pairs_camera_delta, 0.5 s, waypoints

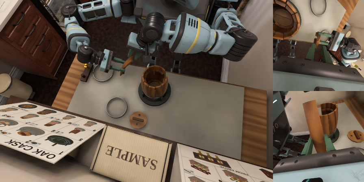R -71 -136 823, 92 24 30, -14 93 -33, 37. L -16 -167 702, -37 26 89, -92 -24 -31, 23. Base. Camera 929, -11 -35 -93

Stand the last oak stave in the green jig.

R: position x=+0 y=+0 z=+0 grip=-10 | L: position x=-12 y=+10 z=+43 | base forward=+0 left=+0 turn_left=+0.0
